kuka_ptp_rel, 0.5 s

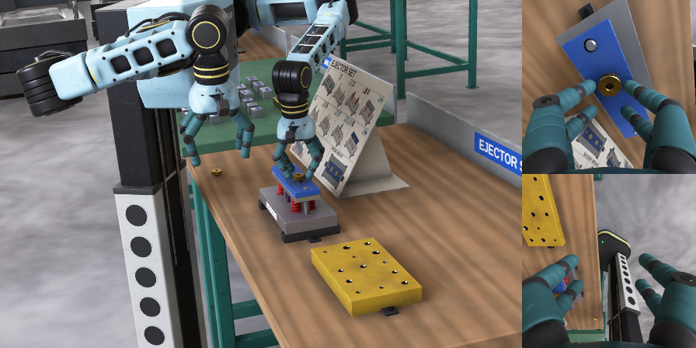R joints 99 118 -82 129 -75 108 -17, 245 -435 1117, -7 12 -99, -86 -52 0, 70, tips 19 -44 131, 19 43 131, -19 43 131, -19 -43 131. L joints 95 -3 -110 104 -89 74 -71, 294 -67 949, -1 9 -100, -100 -7 0, 31, tips 19 24 131, 19 -23 131, -19 -23 131, -19 23 131. Torso joints 776. Base. Camera 702 -1615 1521, -29 90 -34, 96 28 -8

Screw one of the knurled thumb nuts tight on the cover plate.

R: GRIP(70.7)
L: PTP_REL {A1 -1.44, A2 0.54, A3 1.04, A4 -0.34, A5 1.72, A6 -2.42, A7 53.66}
L: GRIP(30.0)
